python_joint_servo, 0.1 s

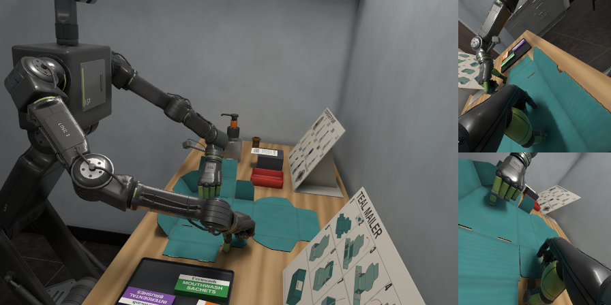R joints 48 28 -48 48 103 -57 -77, 594 -182 805, 10 24 -97, 40 88 26, 29, tips 16 16 107, 16 77 107, 6 44 75, -10 40 66, -22 39 60. L joints 55 26 -73 80 86 -56 -49, 465 20 817, 1 -1 -100, 0 100 -1, 29, tips 17 -14 124, 16 -73 125, 6 -44 73, -10 -41 65, -22 -40 59. Torso joints 457. Base. Camera 634 -1111 1394, -8 94 -32, 99 12 8
right.servo_j([0.845, 0.497, -0.834, 0.832, 1.798, -0.995, -1.351])
right.gripper.move(0.029)
right.move_thumb(0.016, 0.016, 0.107)
right.move_index(0.016, 0.077, 0.107)
right.move_middle(0.006, 0.044, 0.075)
right.move_ring(-0.010, 0.040, 0.066)
right.move_little(-0.022, 0.039, 0.060)
left.servo_j([0.956, 0.453, -1.283, 1.398, 1.506, -0.986, -0.850])
left.gripper.move(0.029)
left.move_thumb(0.017, -0.014, 0.124)
left.move_index(0.016, -0.073, 0.125)
left.move_middle(0.006, -0.044, 0.073)
left.move_ring(-0.010, -0.041, 0.065)
left.move_little(-0.022, -0.040, 0.059)
torso.move(0.457)
base.move(0.000, 0.000, 0.000)

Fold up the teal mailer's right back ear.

right.servo_j([0.838, 0.490, -0.840, 0.852, 1.787, -0.980, -1.329])
right.move_middle(0.007, 0.044, 0.074)
right.move_little(-0.021, 0.039, 0.059)
left.servo_j([0.933, 0.449, -1.287, 1.372, 1.511, -0.971, -0.883])
left.gripper.move(0.028)
left.move_thumb(0.015, -0.018, 0.124)
left.move_index(0.015, -0.076, 0.126)
left.move_middle(0.006, -0.044, 0.072)
left.move_little(-0.021, -0.040, 0.058)
